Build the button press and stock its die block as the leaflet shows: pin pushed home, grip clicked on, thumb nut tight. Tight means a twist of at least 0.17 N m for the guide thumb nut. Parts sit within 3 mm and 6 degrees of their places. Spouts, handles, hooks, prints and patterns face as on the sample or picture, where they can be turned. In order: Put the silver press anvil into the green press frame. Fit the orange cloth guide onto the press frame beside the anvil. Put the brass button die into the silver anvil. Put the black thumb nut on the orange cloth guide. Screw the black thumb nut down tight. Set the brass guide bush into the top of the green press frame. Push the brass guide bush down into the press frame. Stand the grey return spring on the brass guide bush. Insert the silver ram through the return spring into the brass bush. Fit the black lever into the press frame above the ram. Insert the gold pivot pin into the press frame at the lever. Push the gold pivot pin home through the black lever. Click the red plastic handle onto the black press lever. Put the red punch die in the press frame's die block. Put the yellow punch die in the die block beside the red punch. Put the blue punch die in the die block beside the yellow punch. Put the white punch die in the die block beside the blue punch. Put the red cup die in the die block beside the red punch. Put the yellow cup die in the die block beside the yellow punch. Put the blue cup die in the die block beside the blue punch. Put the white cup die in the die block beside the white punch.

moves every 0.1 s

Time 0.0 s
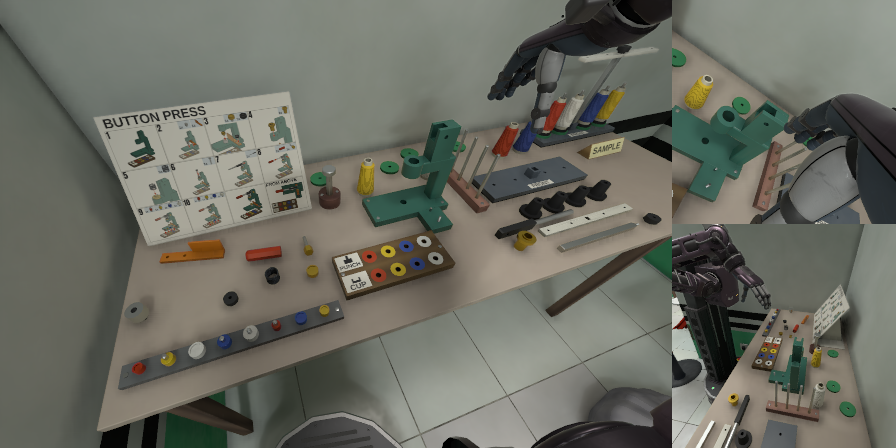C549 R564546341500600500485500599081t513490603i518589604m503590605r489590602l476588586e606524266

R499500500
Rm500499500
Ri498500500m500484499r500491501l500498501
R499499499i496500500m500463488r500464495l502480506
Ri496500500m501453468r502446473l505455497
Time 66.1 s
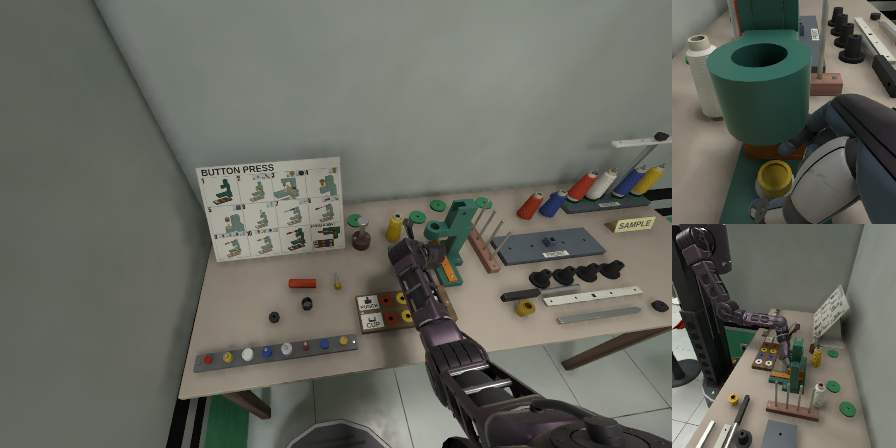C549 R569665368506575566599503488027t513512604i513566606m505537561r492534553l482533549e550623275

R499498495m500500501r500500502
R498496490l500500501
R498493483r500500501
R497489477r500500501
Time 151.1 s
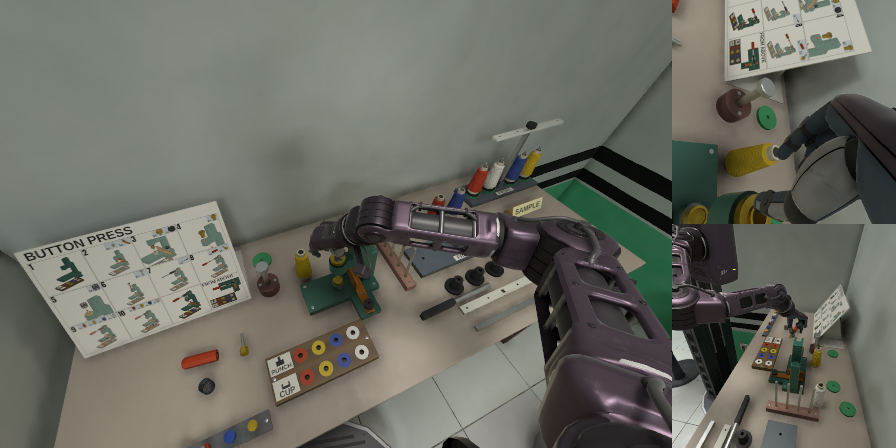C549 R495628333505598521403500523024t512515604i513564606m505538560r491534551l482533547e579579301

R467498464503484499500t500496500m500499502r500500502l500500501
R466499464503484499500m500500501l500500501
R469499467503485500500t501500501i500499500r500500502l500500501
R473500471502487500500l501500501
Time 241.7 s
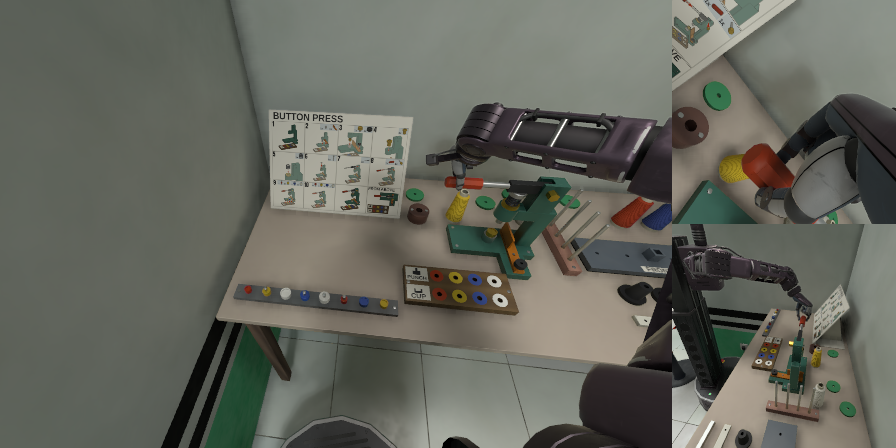C549 R570600368526597498511500599014t513520605i513556606m506538552r492536547l482535543e595542292

Rt500490499i500512499m500499504r500498502l500498502
Rt500492500i500510500m500498506r500498506l500499504
Rt500496500i500506500m499498506r500499504
Rm499500506r500500503l500500502
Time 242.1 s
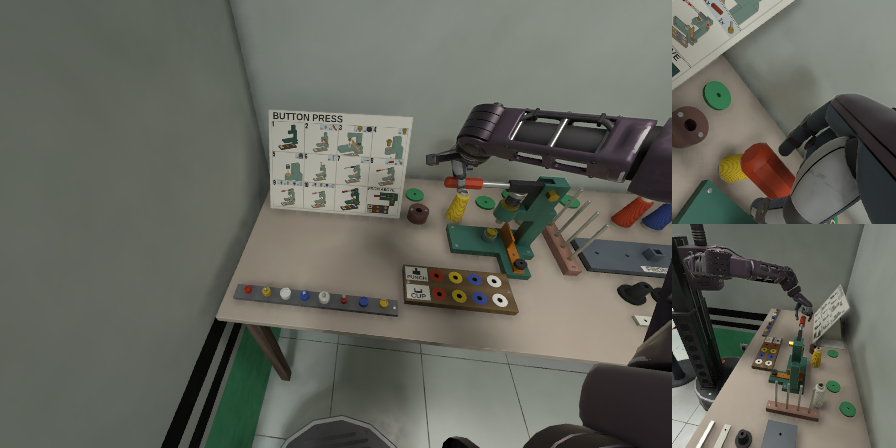C549 R570600368526597497511500599027t513512604i513566606m506536558r492534551l482534546e595542292

Ri500499500r500500502l500499504
hold
R499496499m500500501r500500502
R497492499r500500502
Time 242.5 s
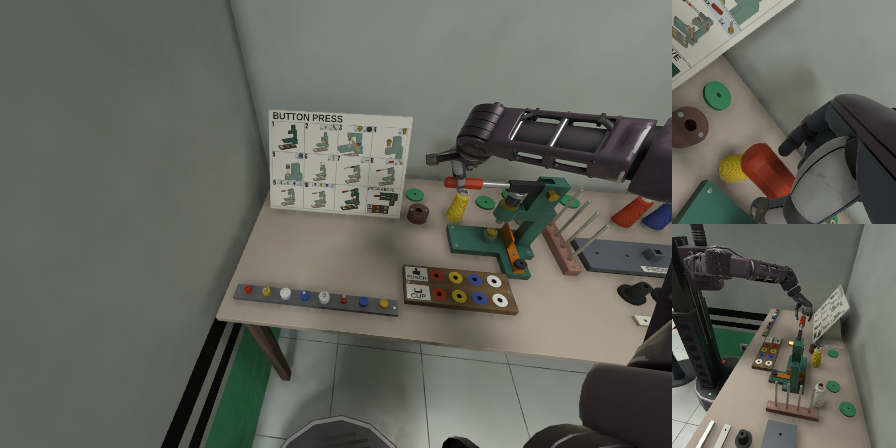C549 R570600368526597497511500599026t513513604i513566606m505537562r492534553l482533549e595542292

R492488497500498501500
R485486494500496502500
R475488489500493503500r500500501
R466492484500489503500
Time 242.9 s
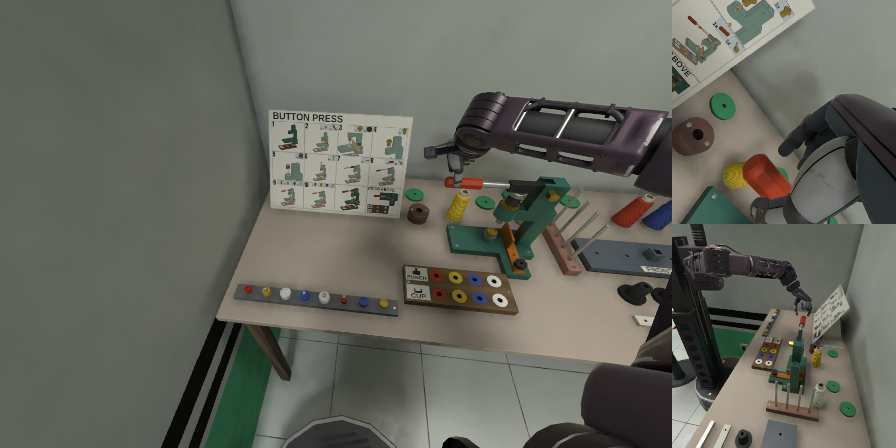C549 R565595366524597499506500600026t513513604i513566606m505537562r492534555l482533550e595540291

R458499479500485504500
R454507476499483506500e501500499
R454515473498481507500e501504500
R456519472498481506500e501506501
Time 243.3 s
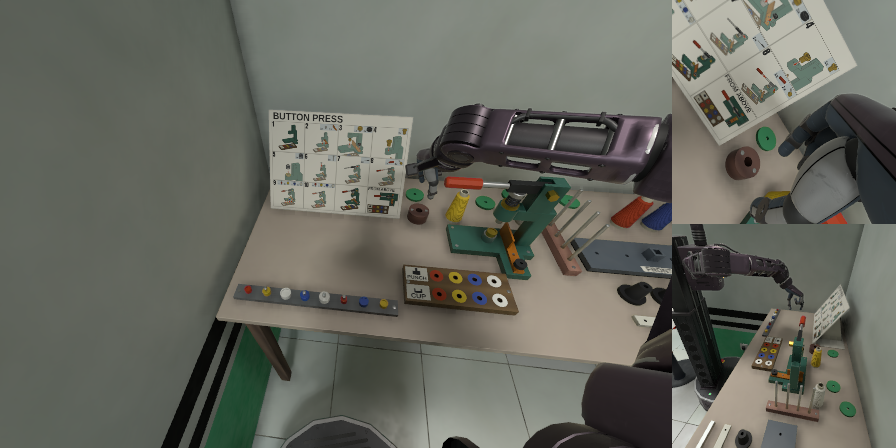C549 R547598357517599502483500599026t513513604i513566606m505537562r492534555l482533550e596541291

R458524471498481506500e501511502
R460526471498481507500e498511504
R461526470497481507500
R461526469497482506500
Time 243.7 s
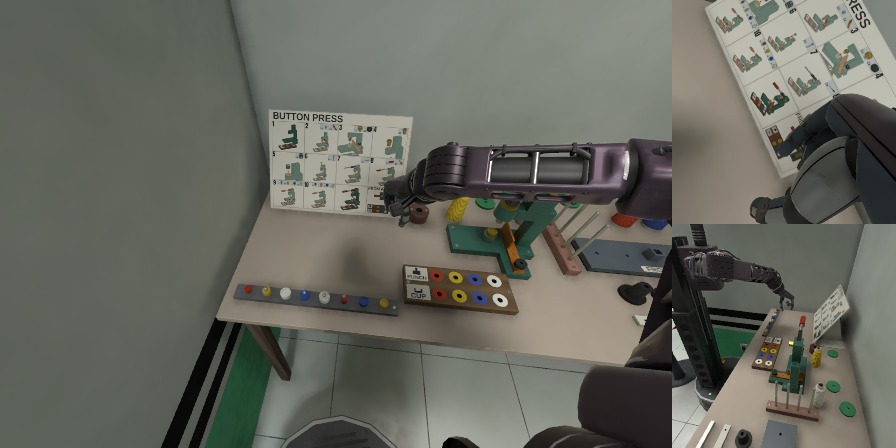C549 R531608346508600503458501591026t513513604i513566606m505537562r492534555l482533550e595544293

R461526466498485505500
R463525464498488504500
R465523462499491503500
R466523461499493502500
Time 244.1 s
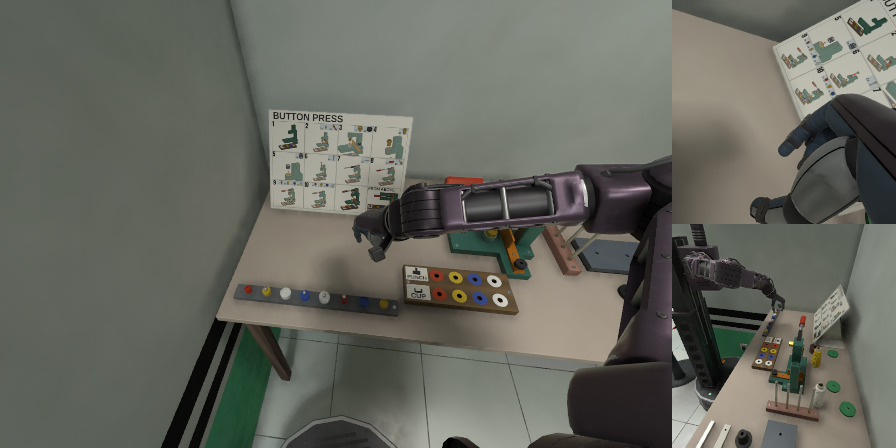C549 R516618331502600501442500581026t513513604i513566606m505537562r492534555l482533550e591551297

R472525466499495502500e483519514
R477527472499496501500
R485526481
R491524489
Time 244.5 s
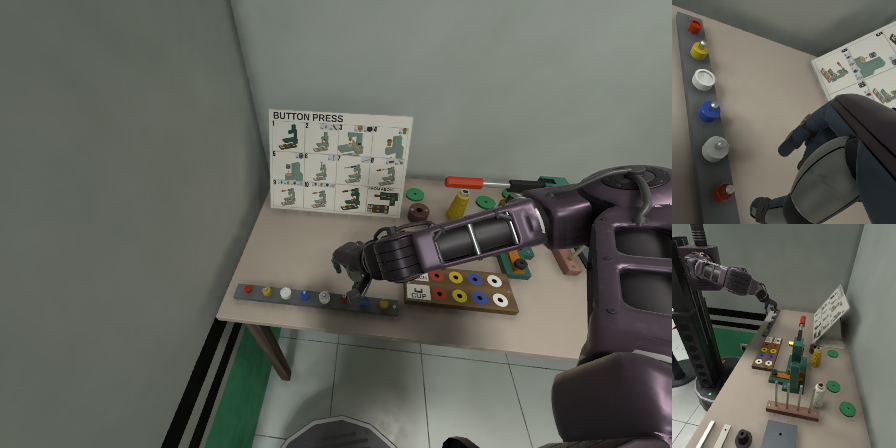C549 R507628320500600500437500578026t513513604i513565606m505537562r492534555l482533550e585559302

R496519495
R498513498
R499506499
hold
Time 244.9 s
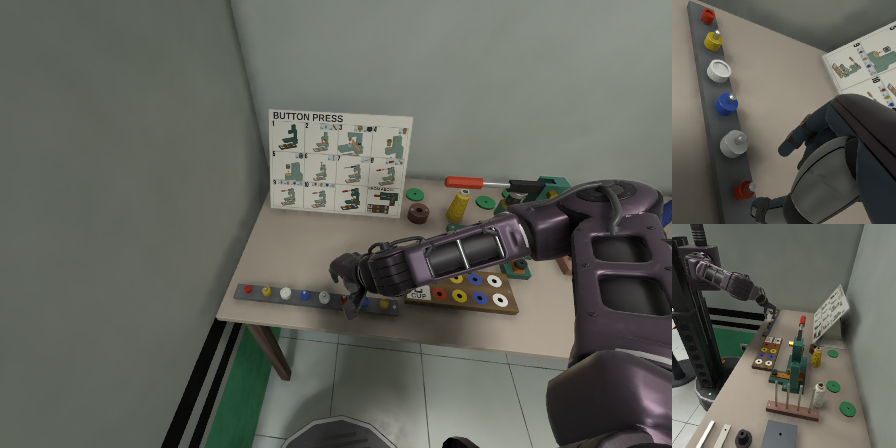C549 R506634319500600500438500578026t513513604i513565606m505537562r492534555l482533550e583564303

R500500499
hold
Rt500501500i500498500
R499502500t500505500i500495500
R499505500
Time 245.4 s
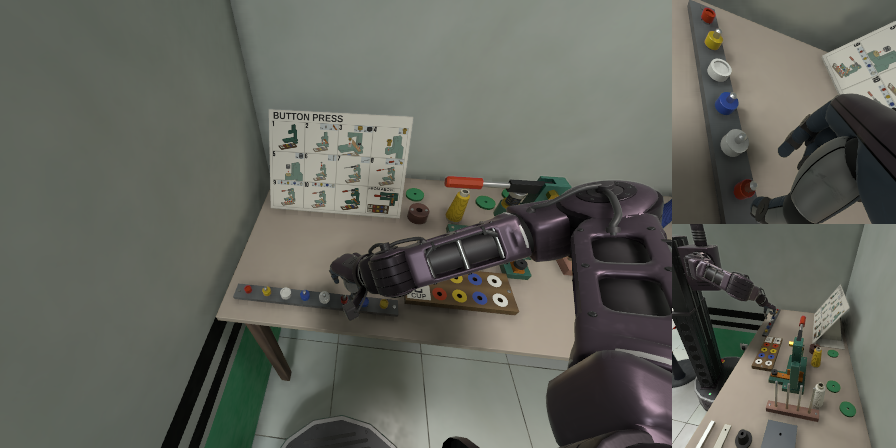C549 R506635319500600500438500578024t513514604i513564606m505537562r492534555l482533550e583564303

R499511499t500501500i500499500
R499516499t500504500i500494499r500500499
R499519499t500499500i500498500r499500500
R499519499t500504499i500494499
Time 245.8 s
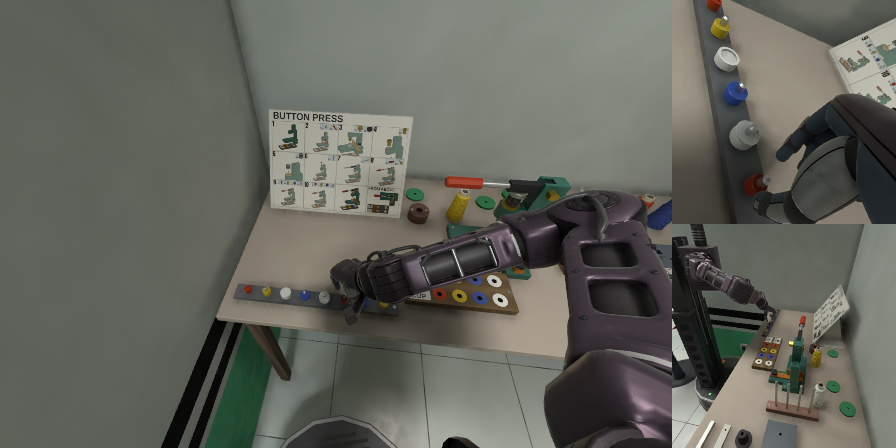C549 R506640319500600500437500578017t513518604i513559605m505537562r492534555l482533550e582569303

R500516499t500501500i500501500
R499511499e499505500
R499506500r501500500e498501501
hold
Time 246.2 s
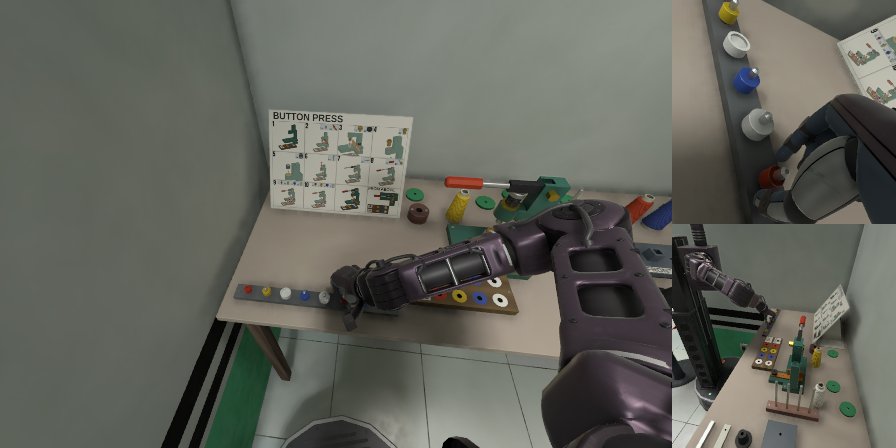C549 R506646319500600500437500578017t513519604i513559605m505537562r491534555l482533550e581572303

hold
Rt499501500i499500500
Rt499505500i499496500
hold
Rt500505500i500495500
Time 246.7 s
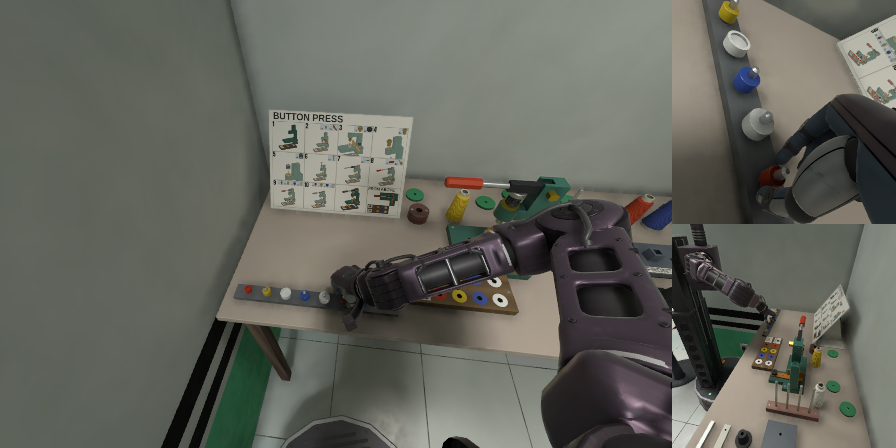C549 R506646319500600500438500578011t512523604i512557605m505537562r492534555l482533550e581572303

Rt500504500i500495500
Rt500504500i500495500
Rt500504500i501495500
Rt500504500i501494500
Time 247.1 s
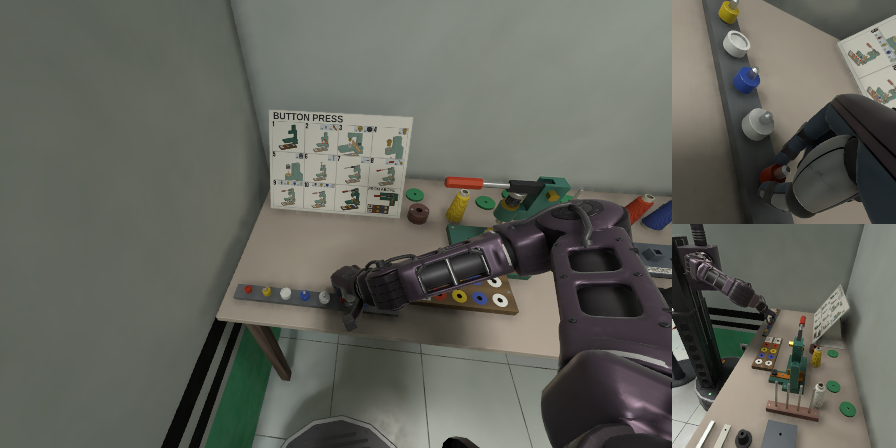C549 R506646319500600500438500578006t512526605i513552606m505537562r492534555l482533550e581572303

Rt501503499i501496499
Rt501507497i501492497m500500499r500500498l501500499
Rt501511496i501490496m500500497l501500498
R499498499r500500497
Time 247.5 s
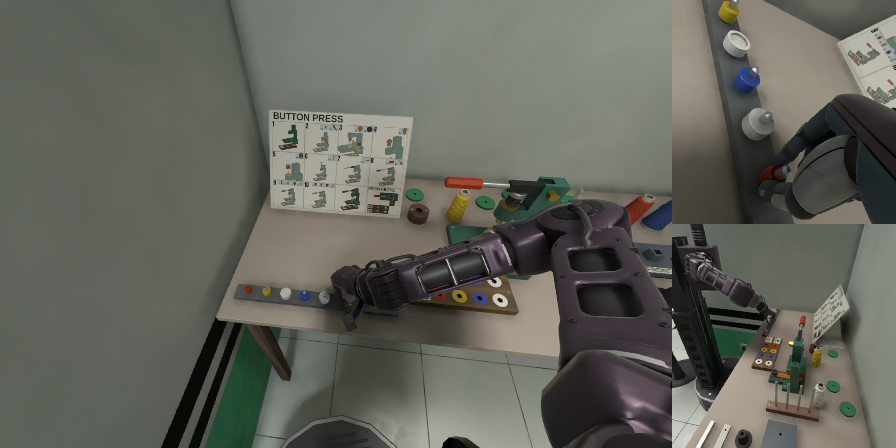C549 R506646319500600500438500578004t513527604i513551605m505537560r492534554l482533549e581572303

R499496499m500500497l501500498
R501492500m500500497r500500498l501500498
R504488500500501500500r500500498
R512484502500504500500m500500497r500500498l500500498
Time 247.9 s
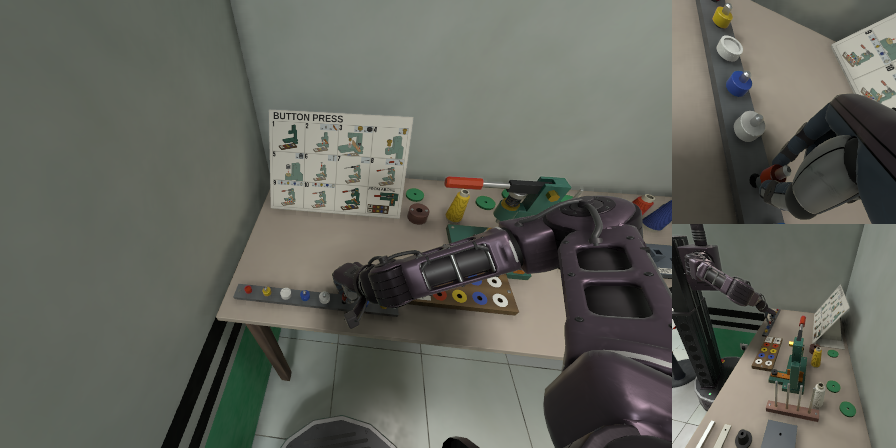C549 R507642319500600500438500579004t513527604i513551605m505537557r492534551l483533546e583570302

R521482503500507500500
R533483506500511500500m500500498r499500498l500500498
R543485508500515500500m500500498r499500498e533485475
R549488510500517500500e534487470
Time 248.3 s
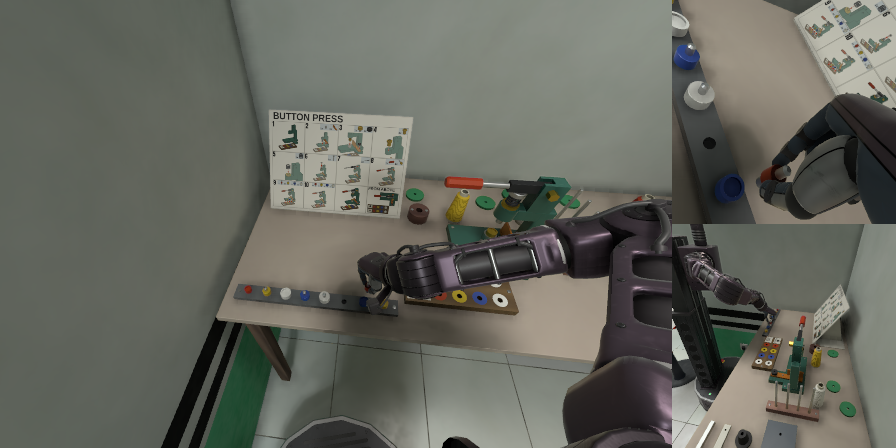C549 R522636322500600500453500588005t513527604i513551605m505537554r492534549l483533544e593565295

R549492511500518500500e530489470
R547497512499520500500m500501498r500501499l500501499
R544501513499520500500
R543503514500520499500
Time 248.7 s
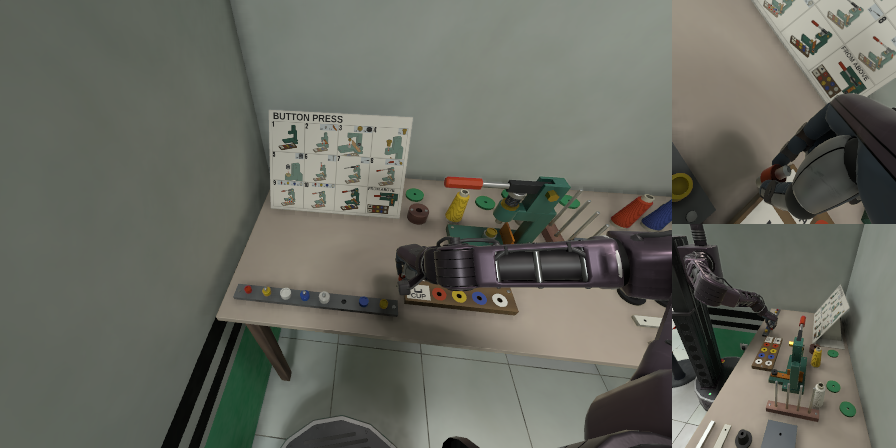C549 R541635327499600499478501598005t513527604i513551605m505538552r492534548l482534543e603562284

R543503515500520499500
R542504515500519500500
R540505514500517500500
R533507511500513499500r500501499l500501500
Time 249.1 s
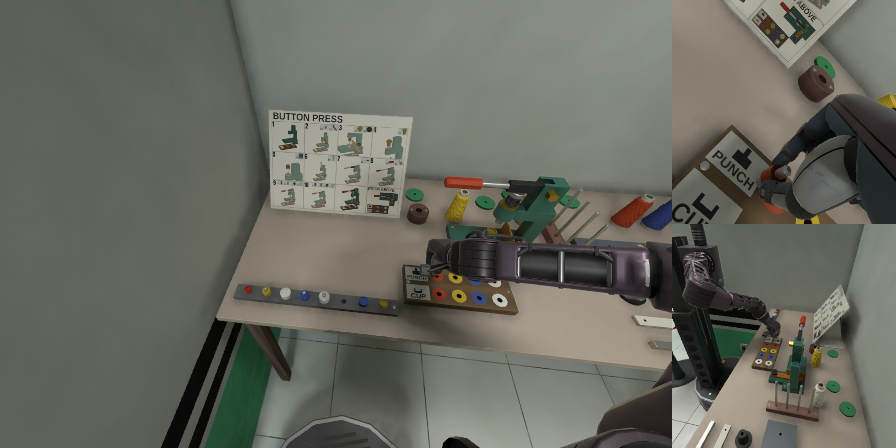C549 R558637333499600499503501600005t513527604i513551605m505538552r492534548l482534543e608562277

R524508508500509499500
R514509505500506500500
R506508502
R500506500
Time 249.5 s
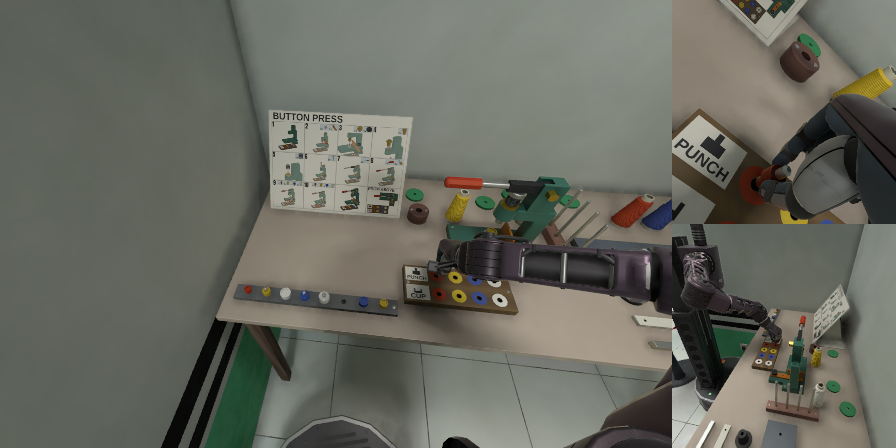C549 R563641335498600499511501599005t513527604i513551605m505538552r492535547l482535543e608563276

R499503500501500499500
hold
hold
R499499499
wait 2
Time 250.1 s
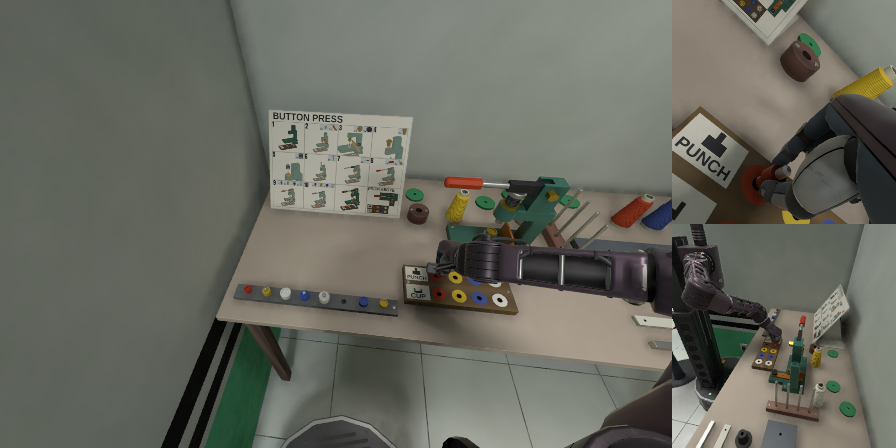C549 R563641335499600500511500599005t513527604i513551605m505538552r492535547l482535543e608563276

R499500499501500499500
hold
R498502498501500499500
R499503499e500499501
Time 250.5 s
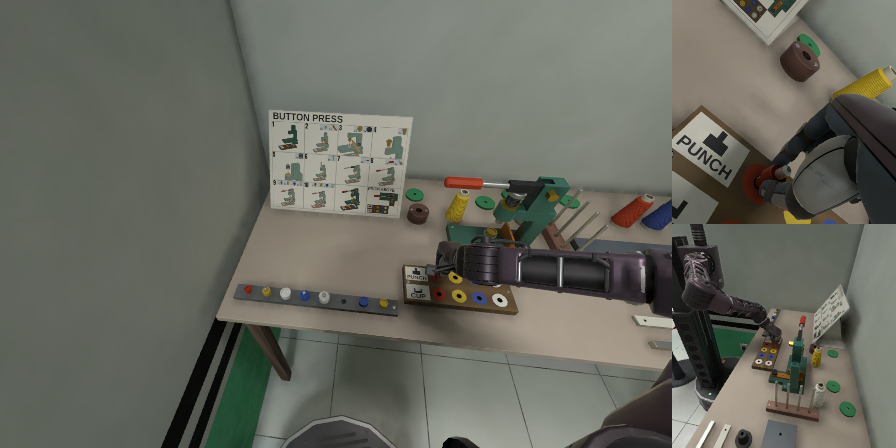C549 R563642335500600501511499599005t513527604i513551605m505538552r492535547l482535543e608564276

R499505499e499498503
R499505500
R499506499
R499506499
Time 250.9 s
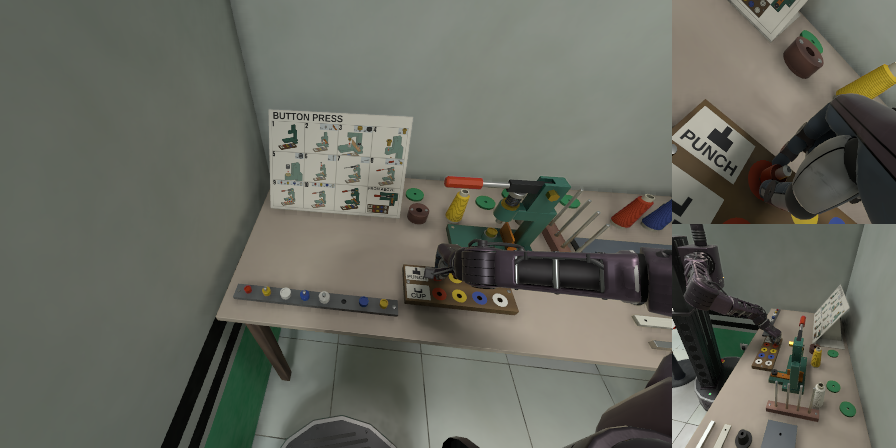C549 R563644335500600501511499599005t513527604i513551605m505538552r492535547l482535543e607564277

R499505500
hold
hold
hold
R500499499t501506499i501494499
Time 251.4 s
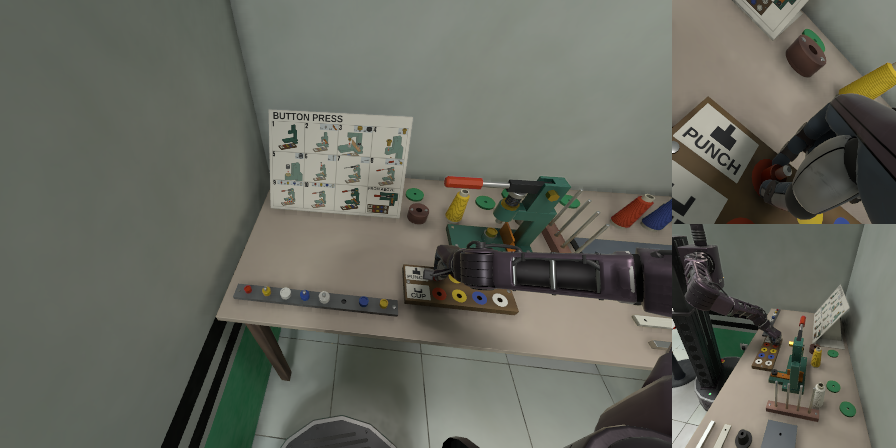C549 R563645335500600501511499599005t512527604i513551605m505538552r492535547l482535543e607564278

Rt500501500i500499500
R499498499t500498500i500502500
R499497500t500496500i500504500
R499496500t500491500i500509500m500500502r500500501l500500501
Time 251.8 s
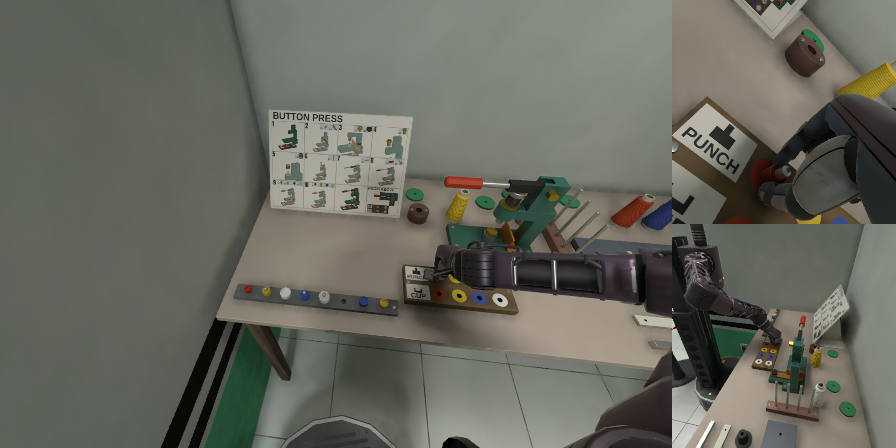C549 R563644335500600501511499599008t512525604i513553606m505538552r492535547l482535543e607564278

R499494499i499509500m500500503r500499503
R497488499m500499507l500499505
R494483499500499500500i500502500r500499506l500499503
R485480499500497500500m500499506
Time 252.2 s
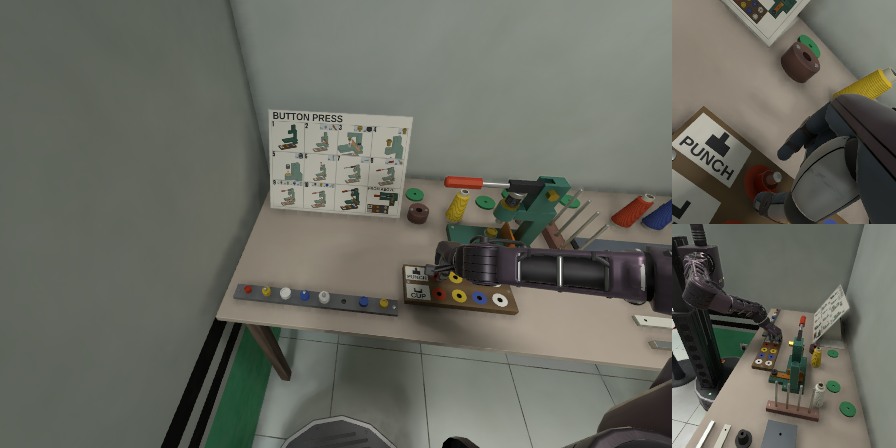C549 R562640335500600501510499599020t512517604i512562606m505537558r492534551l482534547e608563277

R475481498500495500500m500500502l500500501
R463485497500493500500m500500502r500500502l500500501
R453491496500491500500m500500502
R447494496500489500500l500500501e478500531
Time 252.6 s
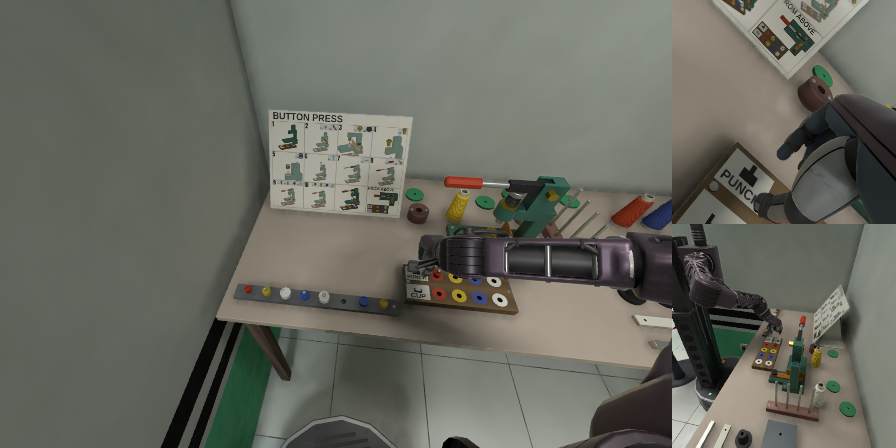C549 R549634334500600501501499600020t512517604i513562606m505537561r492534555l481534548e604562283

R444495495500487500500l501499502e473501533
R444495494500484500500e473499531
R445494494500482500500
R446493494500481500500
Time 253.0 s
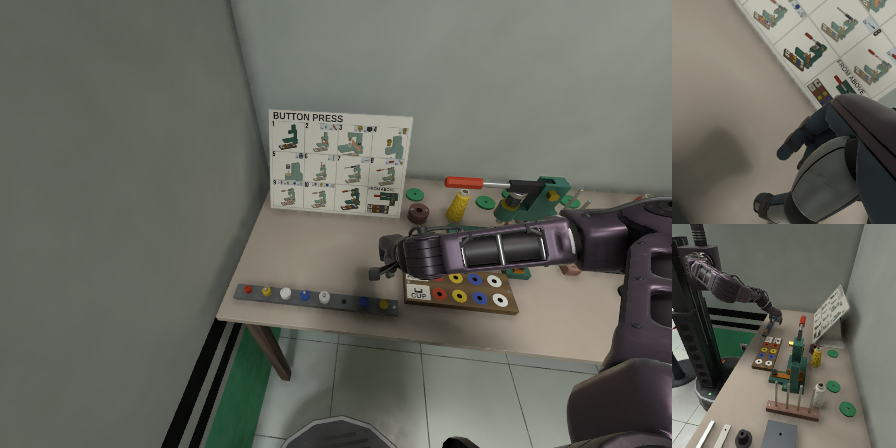C549 R527632332500600501480499598020t512517604i513562606m505536562r492534555l482533550e593562295

R446493494499480500500
R446494494499480500500e468496524
R447494494500480501500e466495522
R447494494500480501500e463493521
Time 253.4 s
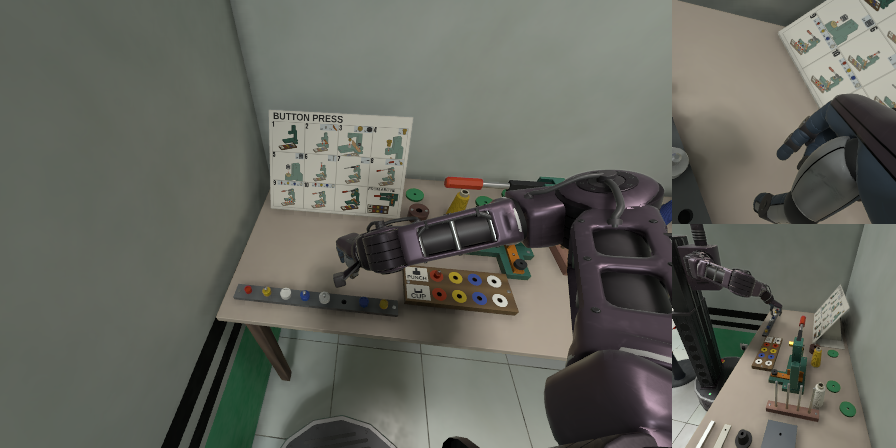C549 R505630329500600500454500589020t512517604i513562606m505536562r492534555l482533550e580561305

R446493493500480500500
R445493493500481500500
R445493493500483500500
R445494493500485501500e454494513
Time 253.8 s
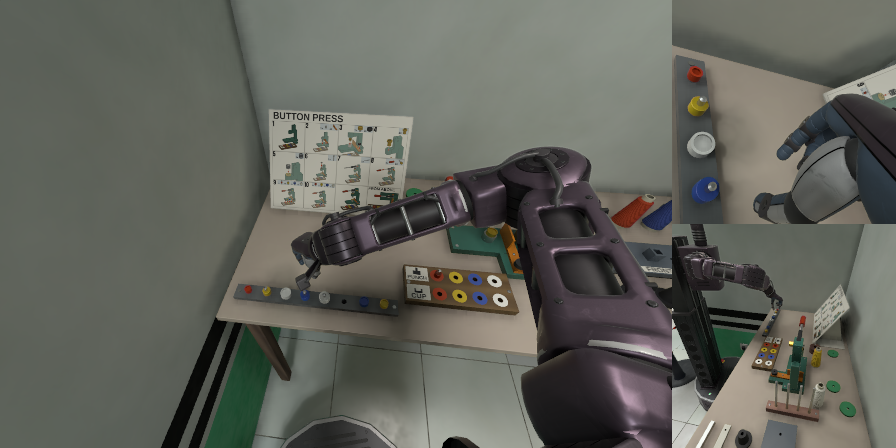C549 R483627327500600500432500573020t512517604i513562606m505536562r492534555l482533550e563559313

R447495493500487501500e455494510
R453501493500489500500
R462507494500491500500
R474514495500494500500
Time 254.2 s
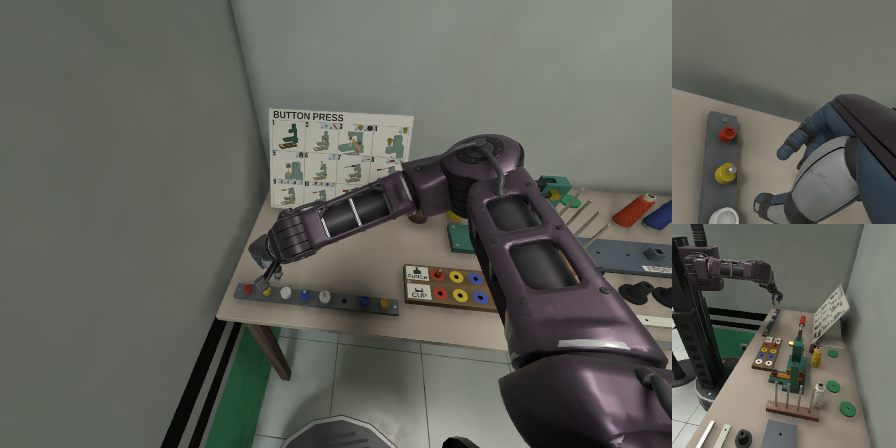C549 R465627324500600500421500561020t512517604i513562606m505536562r492534555l482533550e546558316

R485517497
R493516498500499501500
R498512498
R500507499
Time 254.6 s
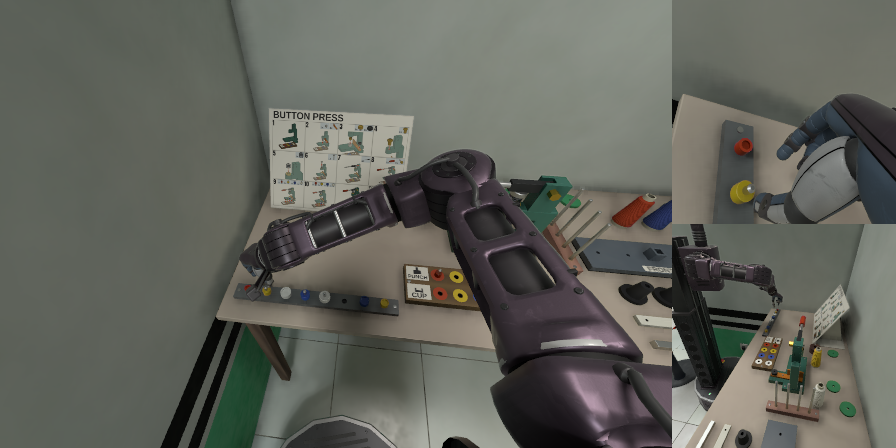C549 R461633323500600500419500559020t512517604i513562606m505536562r492534555l482533550e542563315

hold
hold
hold
R500503499
R500507499
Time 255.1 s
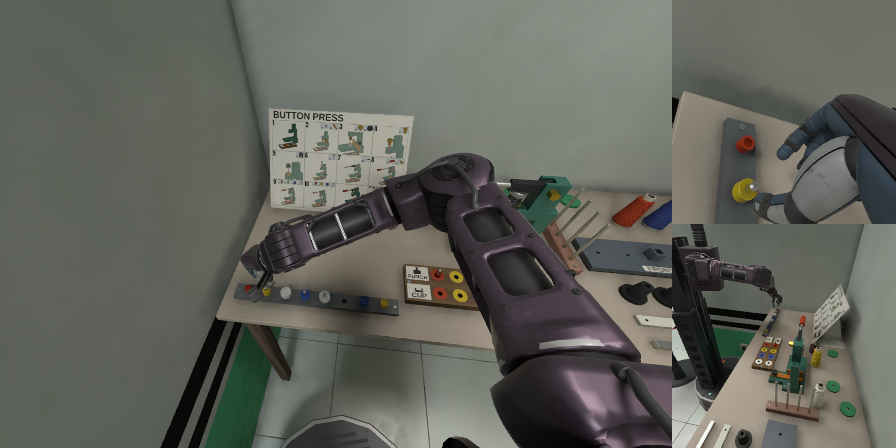C549 R461634323499600500419500559020t512517604i513562606m505536562r492534555l482533550e542564315

R500513499
R499517499
R499519499
R499518499e496509498
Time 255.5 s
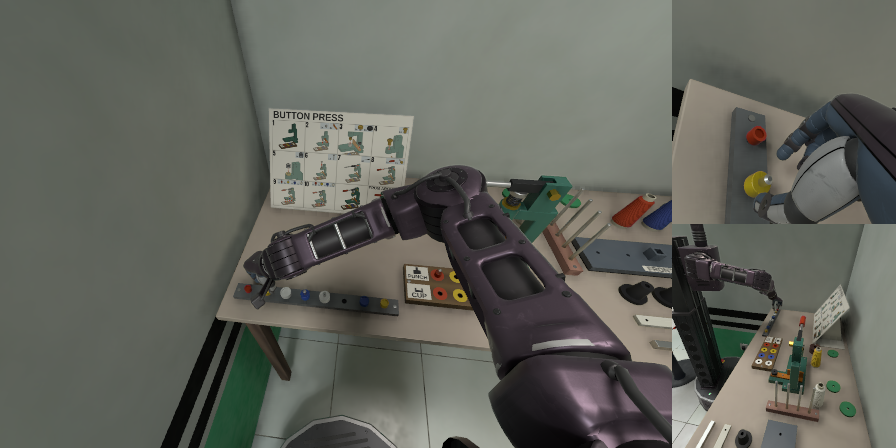C549 R461640323499600500419500559020t512517604i513562606m505536562r492534555l482533550e542569315

R500514499e496507498
R499509499e499507498
R499505499e499505499
hold
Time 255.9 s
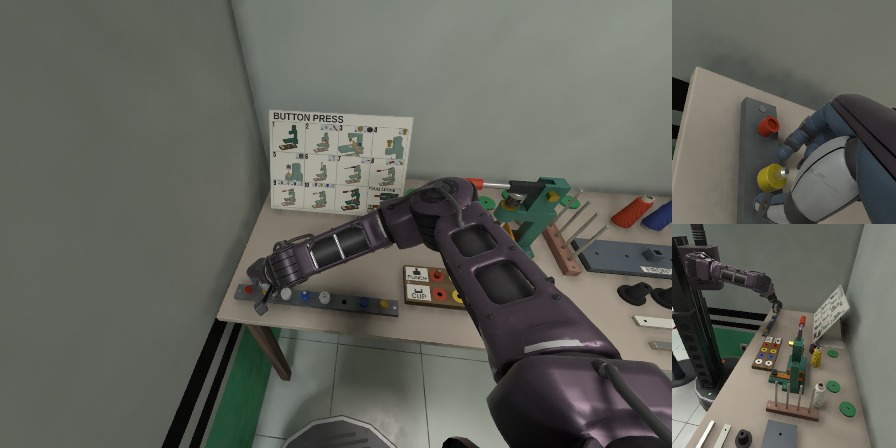C549 R461646323499600500419500559020t512517604i513562606m505536562r492534555l482533550e541572314

hold
hold
Rt501505500i500494500
hold
Rt500505500i500493499
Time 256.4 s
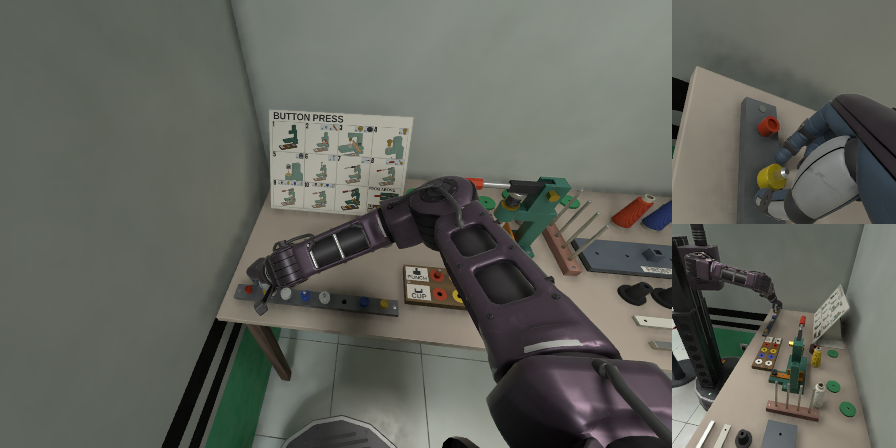C549 R461646323499600500419500559013t513521604i513557606m505536562r492534555l482533550e541572314

Rt500504500i500493499
Rt500504500i500494500
Rt500504500
Rt500501500i500499500
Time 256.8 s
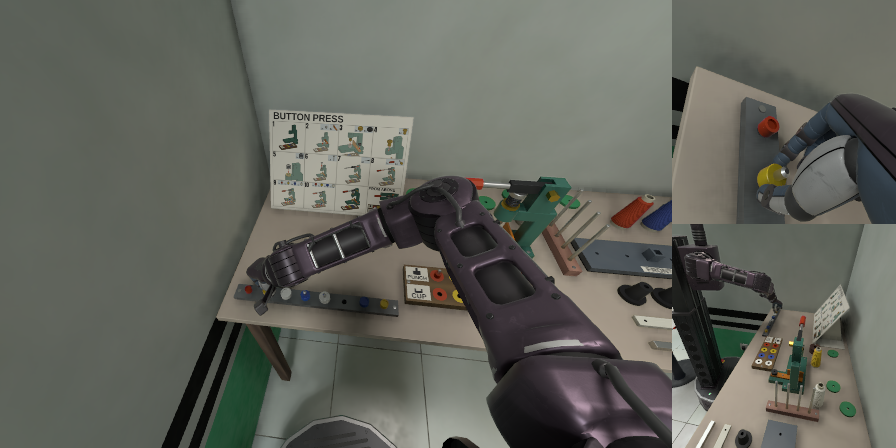C549 R461646323499600500419500559008t513524605i513552606m505537562r492534555l482533550e541572314

Rt500505499i501495498m500500499r500500499l500500499
Rt501509497i502490496m500500497r500500497l500500498
Rt501510497l501500498
R500499499t501511497i502490497m500500497l501500498
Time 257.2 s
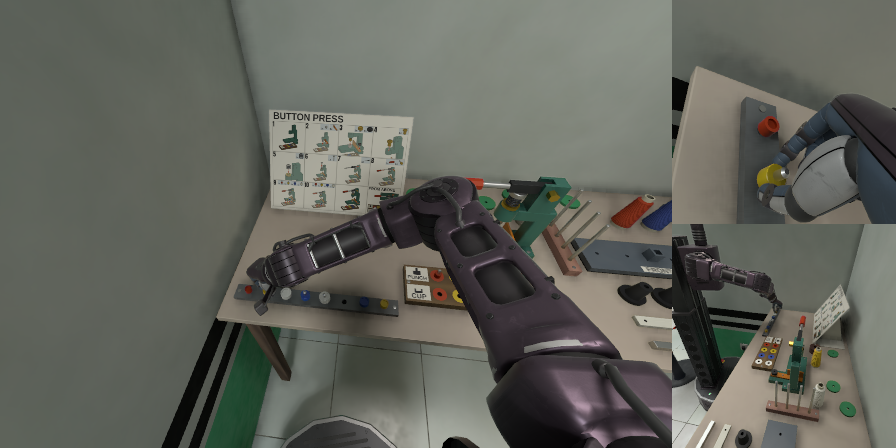C549 R461646323499600500419500559007t513524604i514551605m505537560r492534553l483533548e541572314

R500496499m500500497r500500498l501501498
R501492499r500500498l500500498
R502488499500501499500i501490497m500500497r500500498l500500498
R508485500500503499500
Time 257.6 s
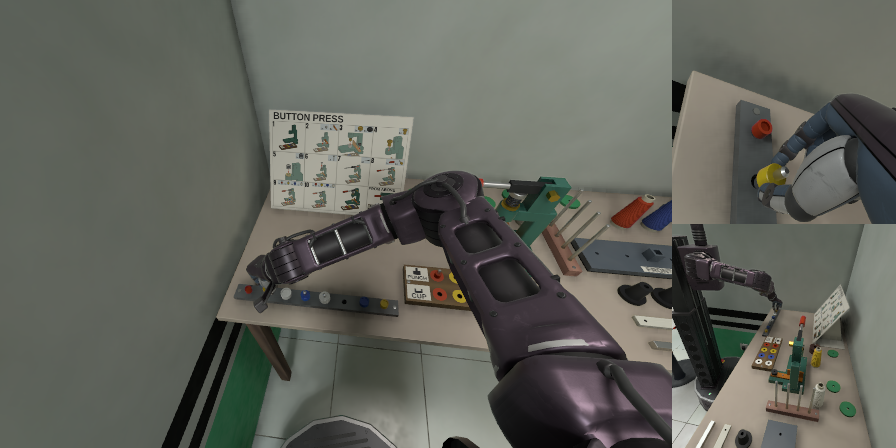C549 R462642323500600500420500560007t513524604i514551605m505537557r492534551l482533546e542570314

R517483501500506500500m500500497r500500498l500500498
R528481502500509500500
R538481502500513500500
R546483502500515500500m500501498r500501498l500501499e541489495
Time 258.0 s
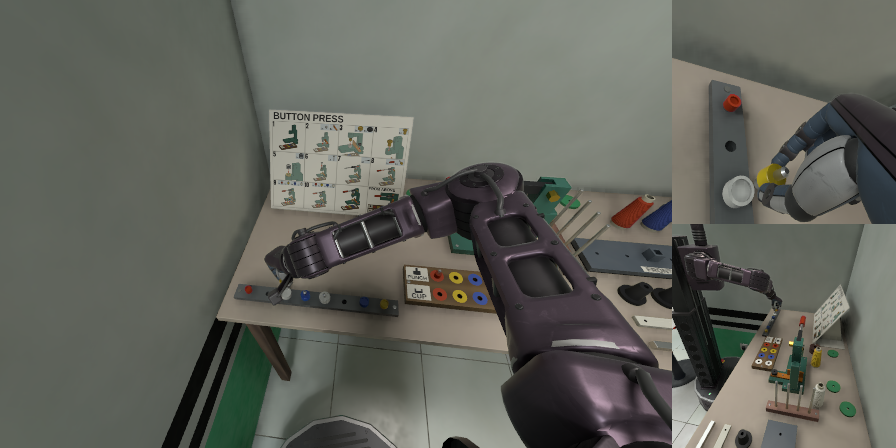C549 R474635324500600500429500571007t513524604i514551605m505537554r492534549l482533544e552567314

R549484503500516500500e543489492
R551487502500516499500e544490489
R552491501500515499500e545494485
R554496499500514499500t502511497r499501499l500501500e545497481
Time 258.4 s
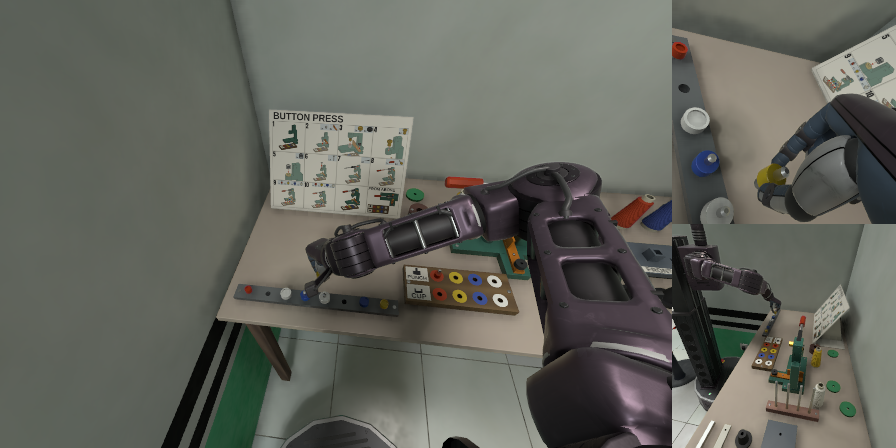C549 R495630326500600500446500584008t513524604i514551605m505538553r492535548l482534543e570563310

R553500498499513500500e543498478
R554503497499513500500e543499474
R553504497500512500500e544500470
R554504497500512499500e542499467
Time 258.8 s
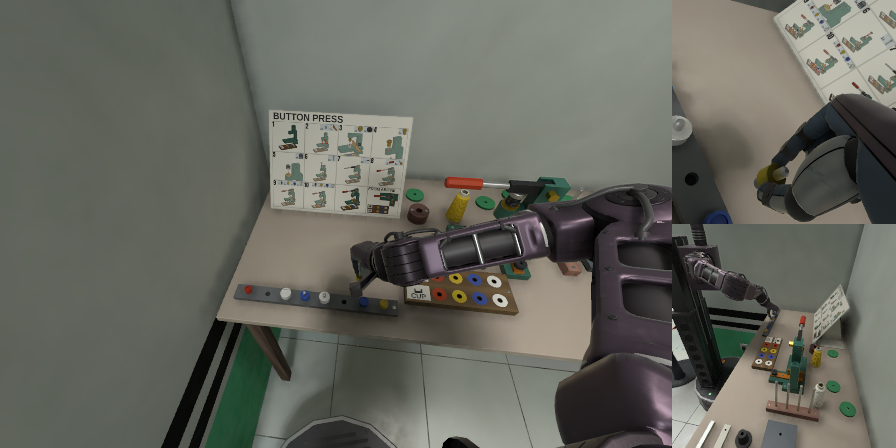C549 R517632325499600500462500592008t513524604i514551605m505538553r491535547l482535543e588563300

R553504497500512499500e537498466
R553503498500512499500
R553503499500512500500
R553503502500512500500
